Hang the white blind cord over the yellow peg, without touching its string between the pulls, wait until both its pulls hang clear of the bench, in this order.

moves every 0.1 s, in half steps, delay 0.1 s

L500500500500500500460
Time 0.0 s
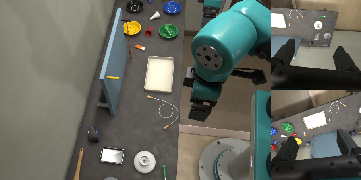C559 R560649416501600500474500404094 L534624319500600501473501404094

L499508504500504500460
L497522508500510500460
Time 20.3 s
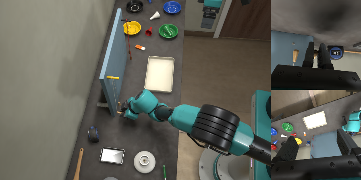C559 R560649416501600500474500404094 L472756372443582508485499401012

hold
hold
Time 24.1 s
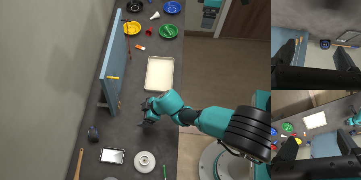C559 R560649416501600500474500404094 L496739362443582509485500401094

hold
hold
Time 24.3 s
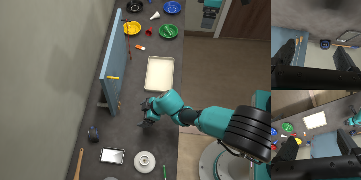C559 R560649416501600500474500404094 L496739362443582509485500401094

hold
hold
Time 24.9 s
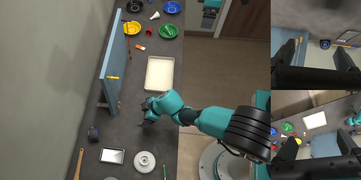C559 R560649416501600500474500404094 L496739362443582509485500401094

hold
hold
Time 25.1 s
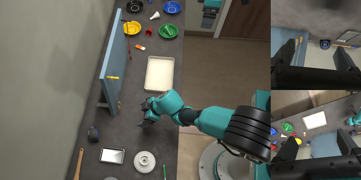C559 R560649416501600500474500404094 L496739362443582509485500401094

hold
hold
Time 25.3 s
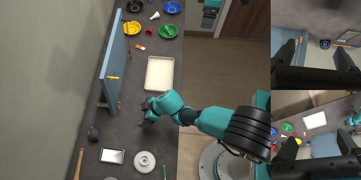C559 R560649416501600500474500404094 L496739362443582509485500401094

hold
hold
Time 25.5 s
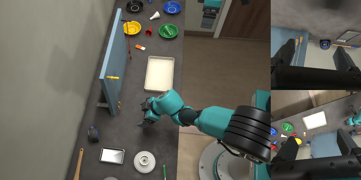C559 R560649416501600500474500404094 L496739362443582509485500401094

done
